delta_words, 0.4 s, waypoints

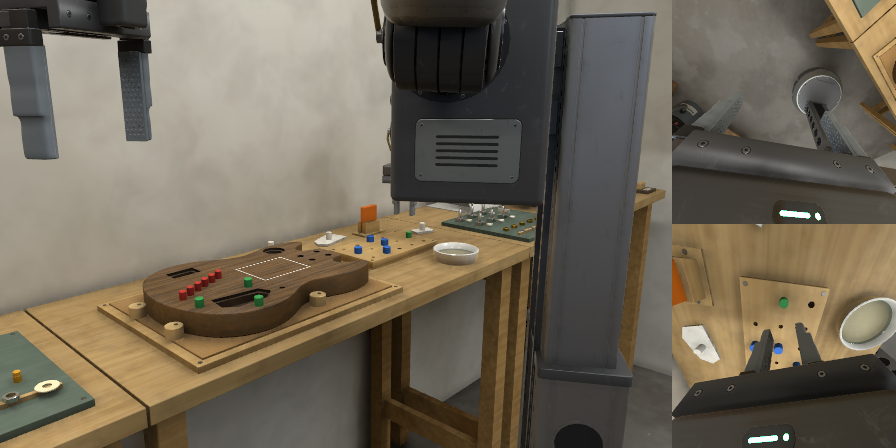R 178 342 1524, 0 100 -1, 90 0 -43, 32. L -187 39 459, 0 100 0, 23 0 97, 110. Base. Camera 443, 0 24 97, 100 1 0

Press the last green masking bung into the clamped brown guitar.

R right 15 down 29 away 20 tipaway 0 L right 0 B500500500
